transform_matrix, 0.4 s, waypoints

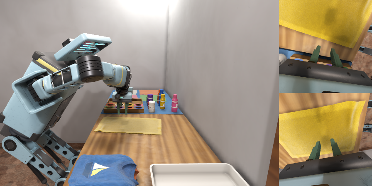R 470 -86 93, 1 13 -99, -100 1 0, 33. L 474 82 92, 1 -14 -99, -100 -1 0, 34. Base. Camera 540 -1166 455, 3 98 -22, 100 -2 2
right matrix: -0.013 -1.000 0.006 0.470 -0.991 0.014 0.133 -0.086 -0.133 -0.004 -0.991 0.093; gripper: 0.033
left matrix: 0.010 -1.000 0.006 0.474 -0.990 -0.011 -0.138 0.082 0.138 -0.004 -0.990 0.092; gripper: 0.034
base: 0.000 0.000 0.000

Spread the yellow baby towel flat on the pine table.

right matrix: -0.011 -1.000 0.006 0.470 -0.991 0.011 0.134 -0.086 -0.134 -0.004 -0.991 0.093
base: -0.026 -0.002 -0.019
